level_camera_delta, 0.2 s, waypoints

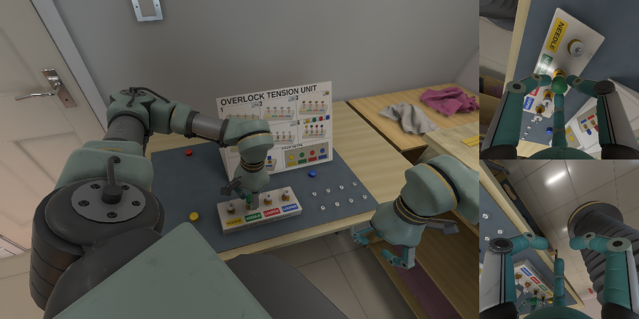R 321 526 219, 0 100 0, -64 0 -76, 36, tips 0 -26 132, 23 13 133, -23 13 133. L 31 569 377, 0 100 0, -95 0 31, 29, tips 0 22 146, 20 -11 147, -20 -11 146. Base. Head 47 46. Camera 663, 0 73 69, 100 0 0

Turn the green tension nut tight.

R500500500t500500500i500499500m500500500 L500501500500471500493t500497500i496502500m504502500 B500500500
